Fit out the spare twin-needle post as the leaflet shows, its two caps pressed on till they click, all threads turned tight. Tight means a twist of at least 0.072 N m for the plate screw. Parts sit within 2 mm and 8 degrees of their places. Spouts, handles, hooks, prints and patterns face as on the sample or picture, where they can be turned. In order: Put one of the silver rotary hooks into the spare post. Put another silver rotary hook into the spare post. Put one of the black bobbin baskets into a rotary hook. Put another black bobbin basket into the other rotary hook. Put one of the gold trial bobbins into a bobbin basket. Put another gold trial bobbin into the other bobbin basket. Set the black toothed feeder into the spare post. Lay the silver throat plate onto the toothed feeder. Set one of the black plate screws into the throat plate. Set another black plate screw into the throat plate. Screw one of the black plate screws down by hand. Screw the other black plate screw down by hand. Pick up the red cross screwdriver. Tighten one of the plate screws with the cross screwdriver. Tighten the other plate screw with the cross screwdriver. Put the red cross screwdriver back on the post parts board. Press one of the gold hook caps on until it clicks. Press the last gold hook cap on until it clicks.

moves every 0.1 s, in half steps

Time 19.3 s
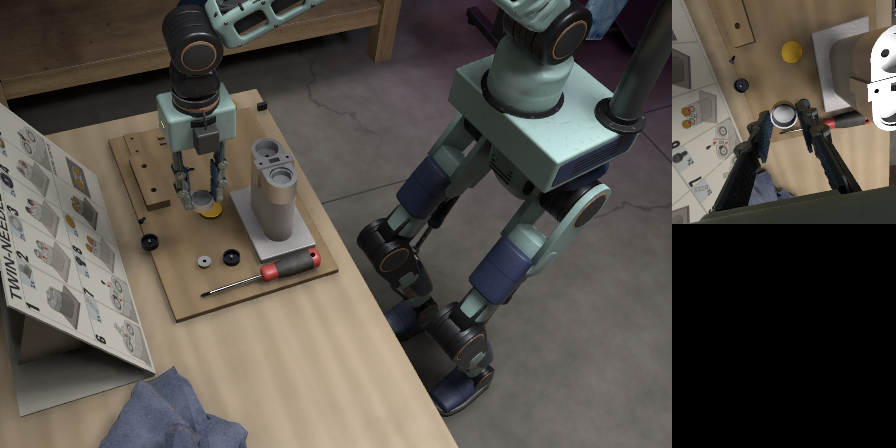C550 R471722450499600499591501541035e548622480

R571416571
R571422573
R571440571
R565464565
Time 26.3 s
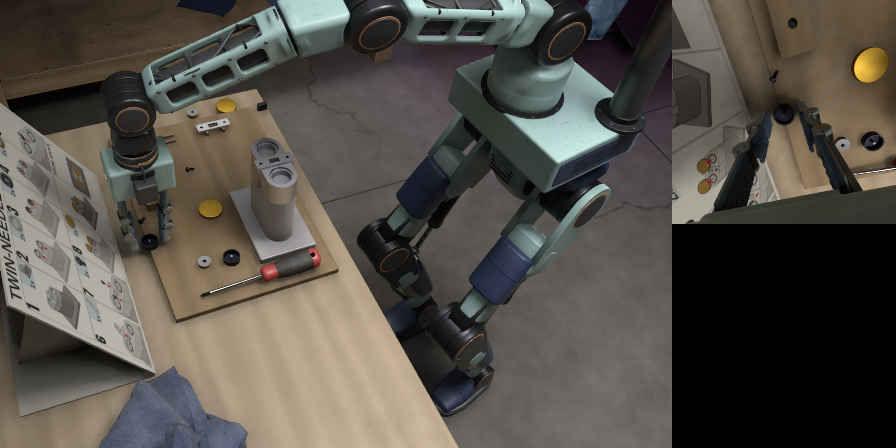C550 R446752449500600500591500541033e526658477

hold
hold
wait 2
R502484500e509488496
R508466500e513472495
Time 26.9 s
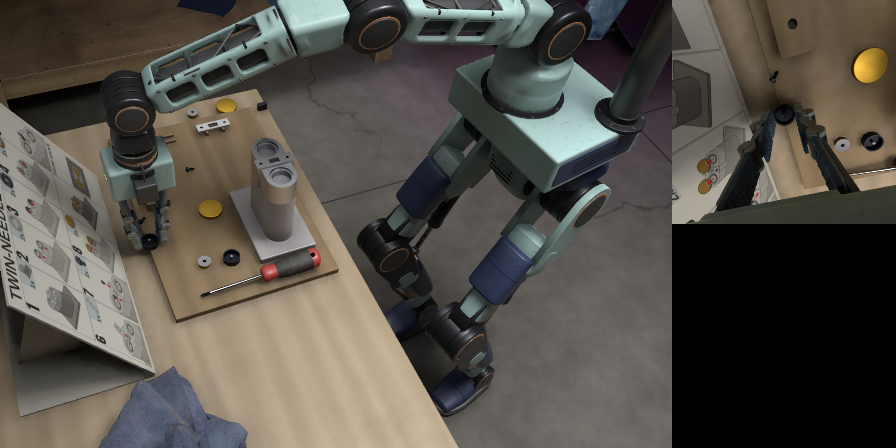C550 R446751449500600500591500541028e526658477

R523446503e524444496
R543434506
R560420510
R573416513
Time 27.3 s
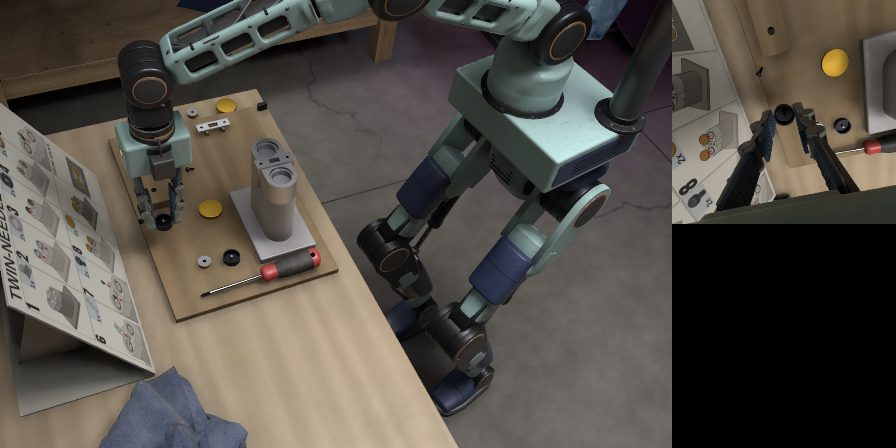C550 R455737450499600500591501541028e535640477

R579418514
R583420513
R586424514
R588428516
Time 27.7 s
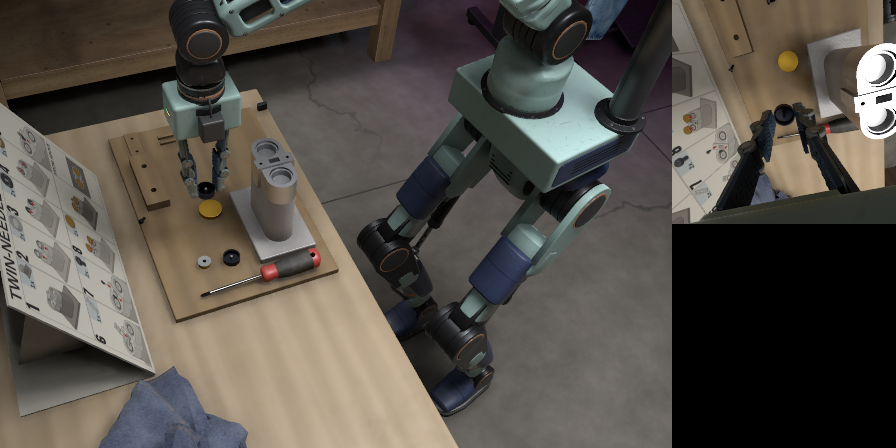C550 R472720453499600499591501541028e551619481

R593436517
R594444516
R590464515
R578490514
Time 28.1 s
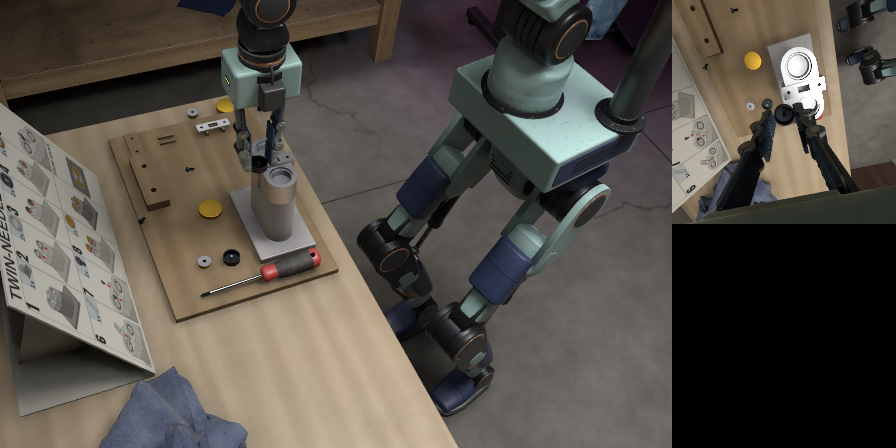C550 R492709457499600499591501541028e568605489

R547514507
R521524503
R506518501
hold
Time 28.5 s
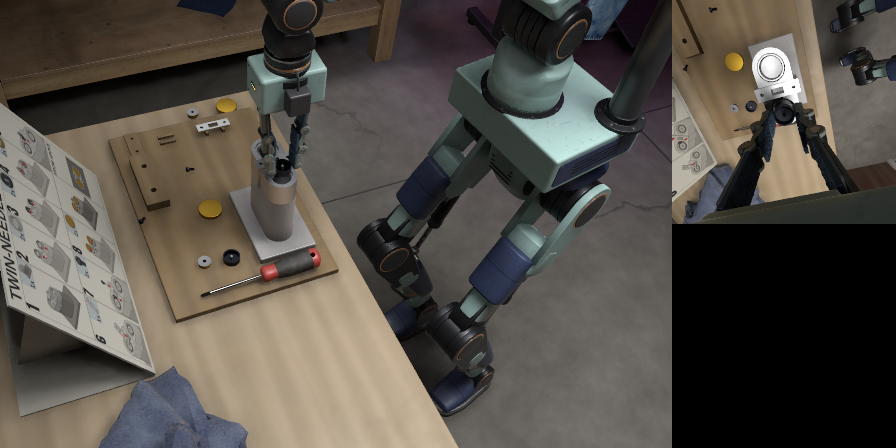C550 R499712458500600500591500541028e571603490

hold
hold
R498510500
R498520500
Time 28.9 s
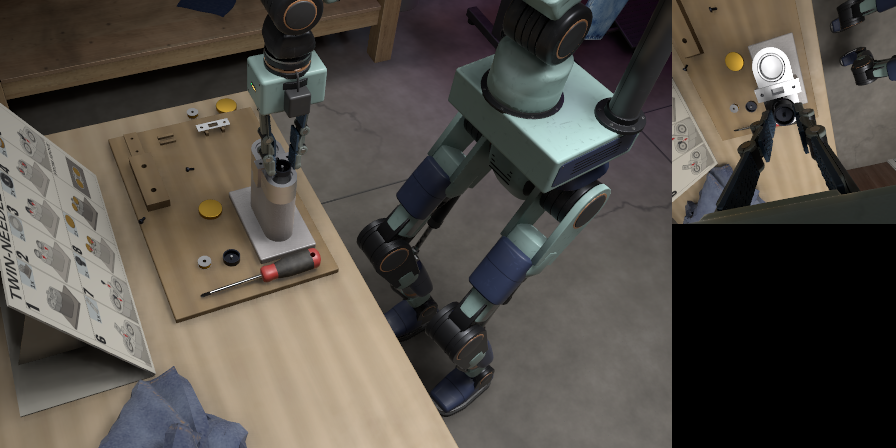C550 R499713458500600500591500541028e571603490

hold
R500504500
hold
hold
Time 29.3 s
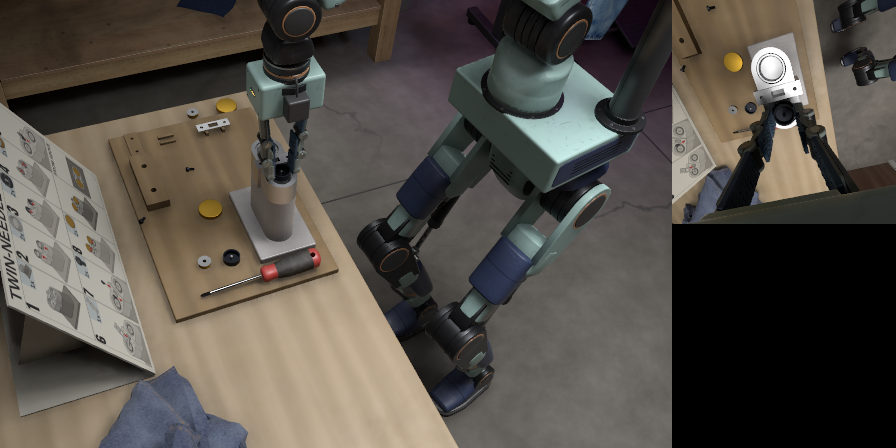C550 R499715458500600500591500541028e570604490

R500502500e504502491
R500504498e502502491
R500506498
R498508500
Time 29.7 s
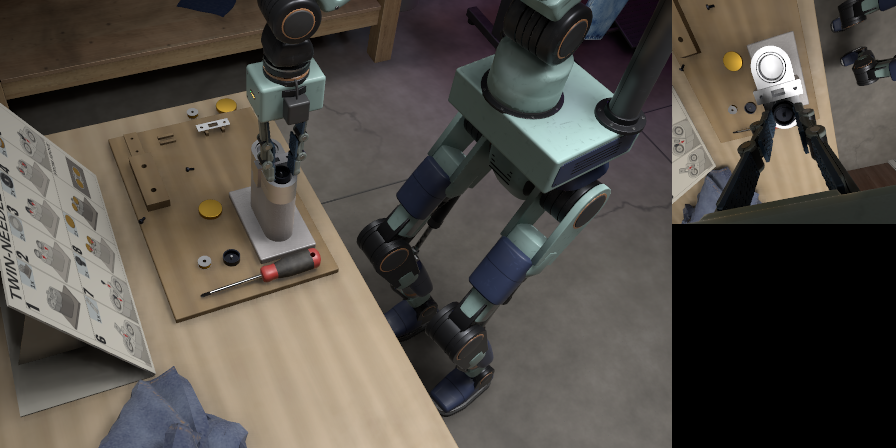C550 R499715458500600500591500541028e570604489

R500508502
R500508500
R500504500
hold
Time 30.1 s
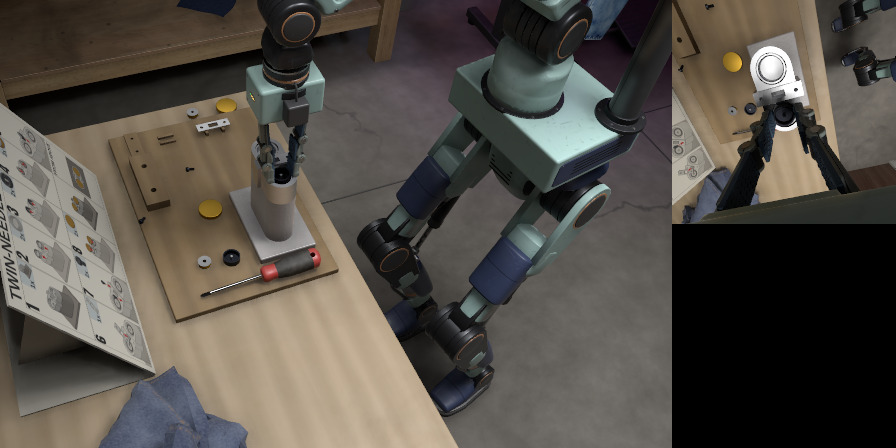C550 R499717458500600500591500541028e570605488

hold
R500502500500500500510
R500502500500500500508
hold
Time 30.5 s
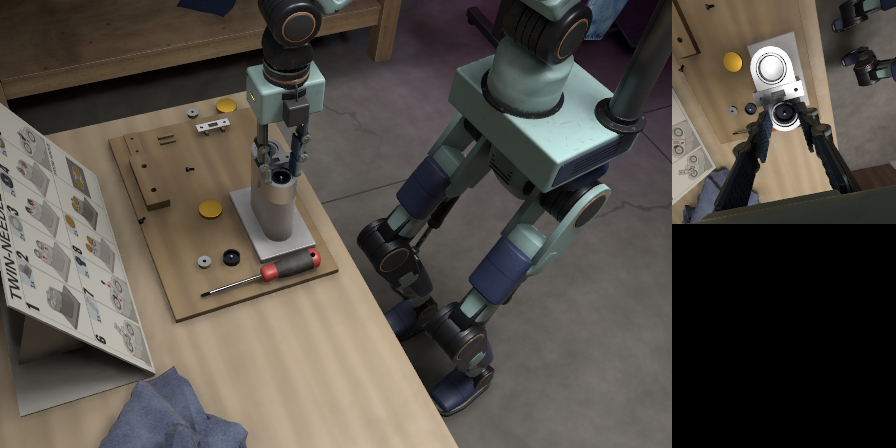C550 R499717458500600500591500541036e570604488

hold
hold
hold
R497488497500498500500
R487474489500496500505
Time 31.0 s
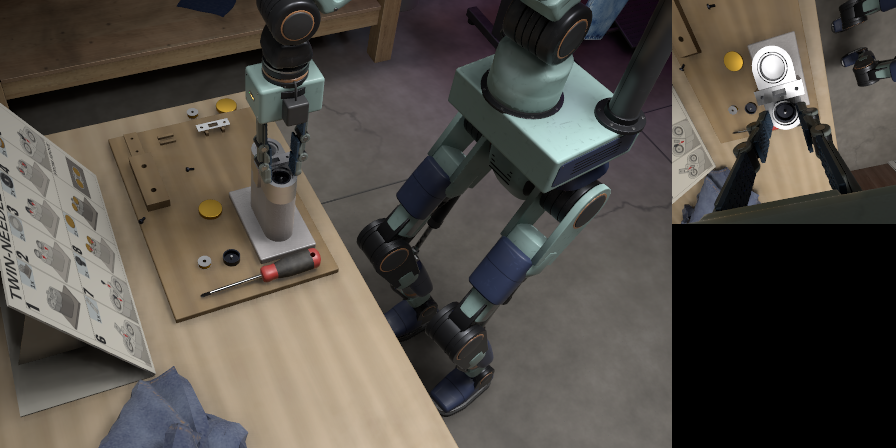C550 R498716458500600500591500542036e570604488

R463474466500488500500
R439490445500478500500
R429526437500468500500
R433560442500464500500
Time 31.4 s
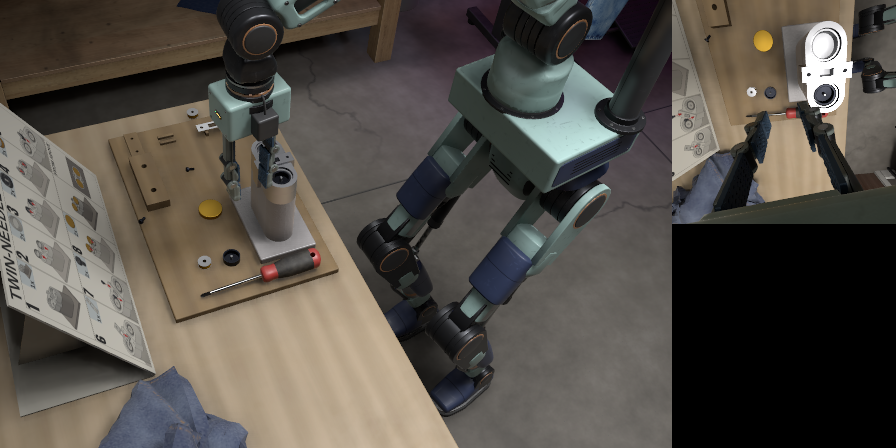C550 R487714448500600500583500555041e561611482

R452592462498462500500
R471612480498460500500
R487610497499466502500
R499596504499474502500e474532488
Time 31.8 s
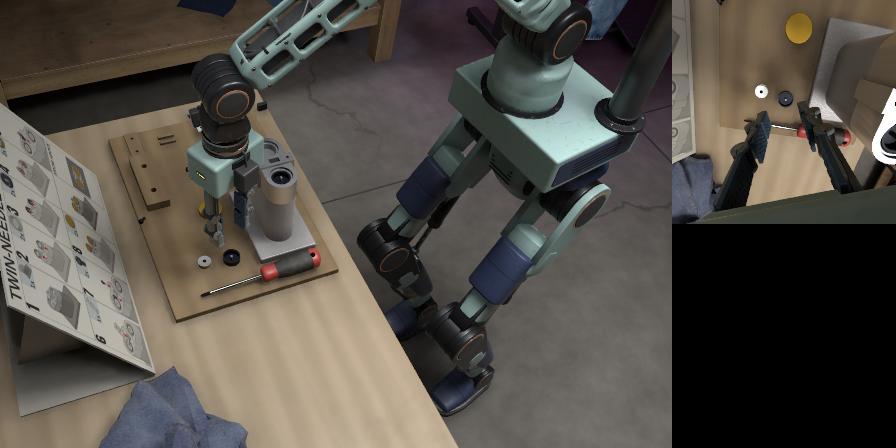C550 R480738442501600501563499577041e548624477

R504570507499482502500
R503546505499490502500
R503522503
hold
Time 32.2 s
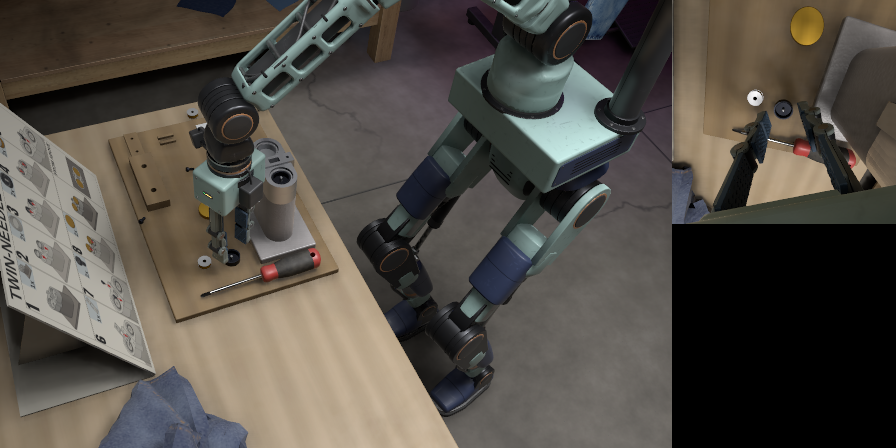C550 R480747443500600500558500581041e545627476

hold
hold
R498510500
R498520499
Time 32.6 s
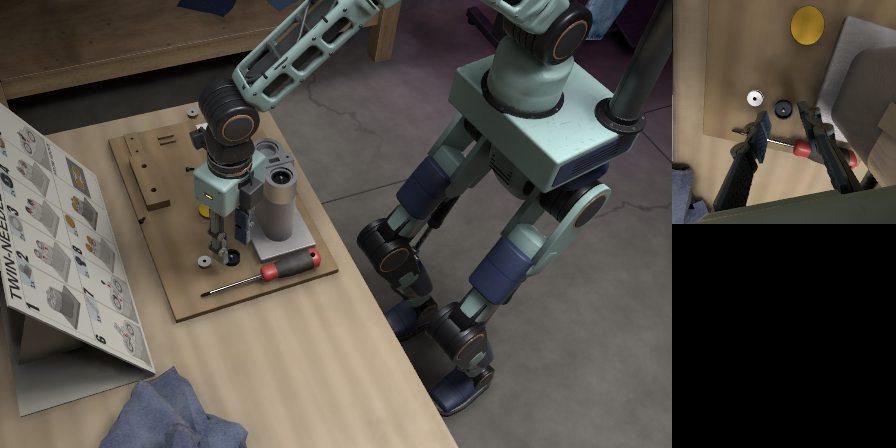C550 R480748444500600500558500581041e545628476

R500524498
R500518498
R500512500
R500508500
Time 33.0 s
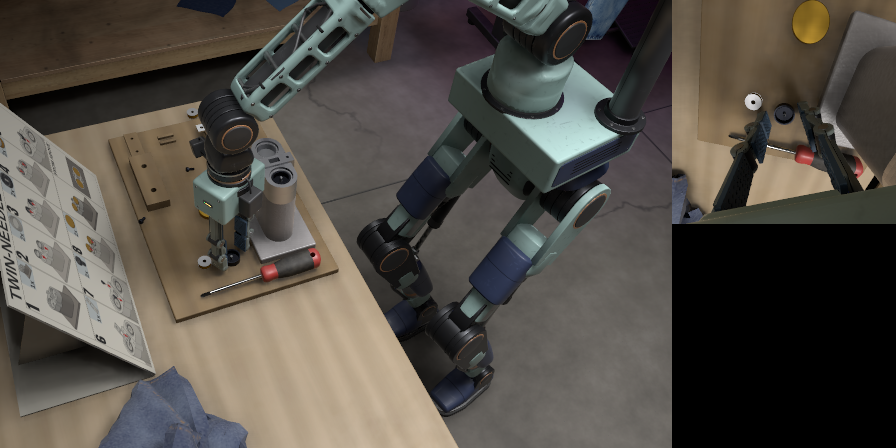C550 R480752443500600500558500581041e544630475

R500504500
R500502500
R500502500500498500484
R500500500
